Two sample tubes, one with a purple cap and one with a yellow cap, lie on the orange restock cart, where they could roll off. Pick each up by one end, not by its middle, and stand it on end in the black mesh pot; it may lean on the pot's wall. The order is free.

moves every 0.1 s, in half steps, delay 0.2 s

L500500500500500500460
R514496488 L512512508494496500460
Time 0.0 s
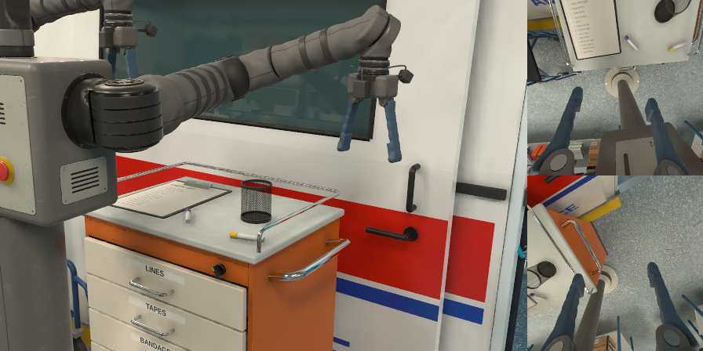C515 R557565541500600500566500424124e481527565 L416543581500600500566500425124e343493620

R532488470 L530532522487488498460
R558480448 L551558538475476498460
R579476429 L563576549465466499460
R593476417 L564586550455458499460
R599480409 L563590549449452502460
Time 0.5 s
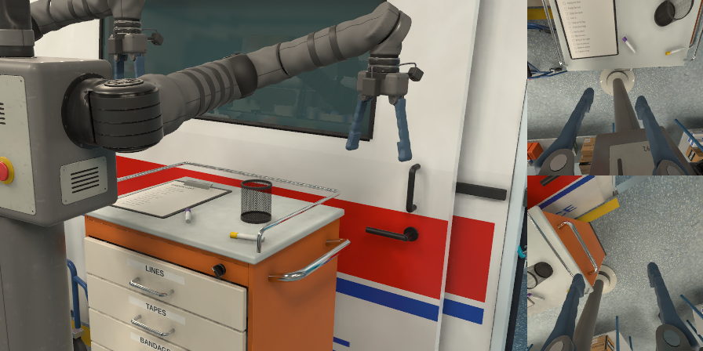C515 R561564537500600500566500424124e486525562 L420547584501600494570495428084e345498622

R602486407 L559590544446450505460
R602492407 L555590542444450509475
R597498411 L552590539444452514500
R587502420 L550590536442454518500
R564504442 L550592533442456521500
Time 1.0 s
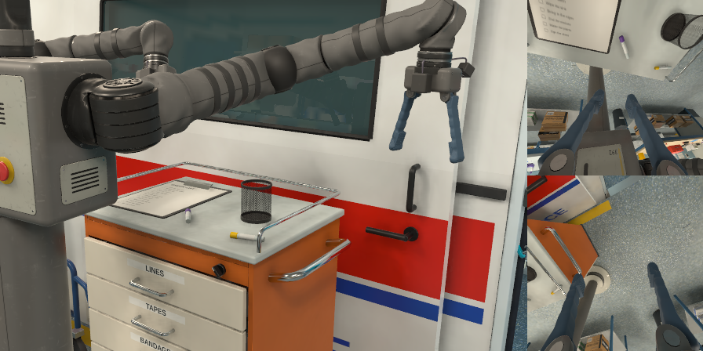C515 R582560517499600500566501425124e507520547 L434567594506590456590477464044e348521629

R537504466 L550594533442458524500
R515502487 L549600532443462526500
L547608530444466527500
L542610522453474525500
L537608516463480519500
